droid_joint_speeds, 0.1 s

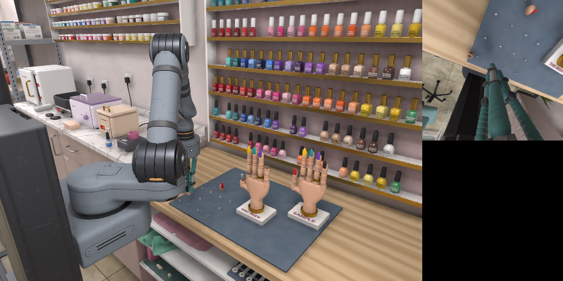R joints 51 -91 31 120 -8 33 -40, 407 85 82, 0 0 -100, 94 -33 0, 16. Torso joints 761. Base. Camera -187 -622 620, 67 65 -36, 69 -72 -2

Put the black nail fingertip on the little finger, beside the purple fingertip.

[0.14, 0.45, -0.55, -0.01, -0.17, 0.66, -0.78, 0.92, 0.000, 0.000, 0.000, 0.00]
